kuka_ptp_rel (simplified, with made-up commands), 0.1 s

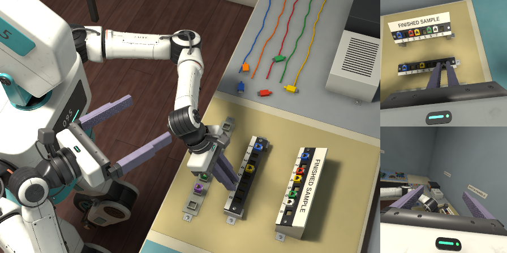R joints 74 31 -9 131 -102 81 21, 391 -59 473, 57 82 -7, 82 -55 14, 128. L joints 84 21 -75 99 -122 93 68, 561 49 102, 50 -3 -87, -8 -100 0, 17. Torso joints 279. Camera 674 -593 1329, -18 53 -83, 95 30 -2

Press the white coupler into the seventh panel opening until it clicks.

L: PTP_REL {A1 -0.42, A2 0.34, A3 -0.19, A4 -1.14, A5 -0.34, A6 -1.11, A7 -1.15}
L: GRIP(0.0)
